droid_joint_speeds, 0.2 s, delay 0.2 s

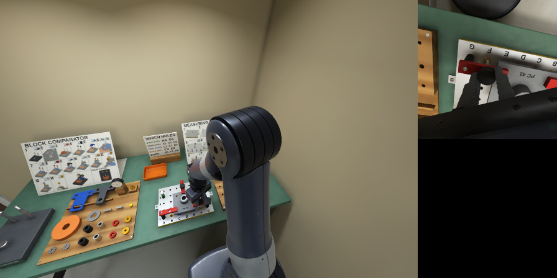R joints -15 25 115 0 39 166, 369 86 62, 0 0 -100, -48 88 0, 26. Torso joints 545. Base. Camera 24 132 706, 76 -20 -61, -25 -97 0

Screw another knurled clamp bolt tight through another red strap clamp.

[0.01, -0.01, -0.01, 0.00, 0.02, -0.09, 0.62, 0.000, 0.000, 0.000, 0.00]
